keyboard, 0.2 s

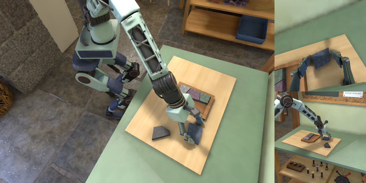R 194 688 227, 48 82 -32, -56 0 -83, 89. Base. Camera 731, -6 85 53, 100 7 0

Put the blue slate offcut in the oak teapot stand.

> x34
